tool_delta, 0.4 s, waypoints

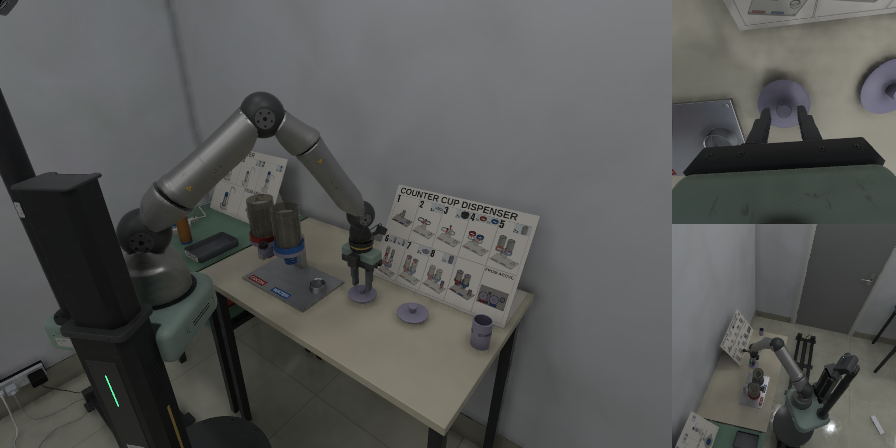R 44 655 943, 0 100 0, 75 0 -66, 38. Base. Camera 700, -2 44 90, 100 5 0

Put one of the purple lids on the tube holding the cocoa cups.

R500500514500500499500 B500500500
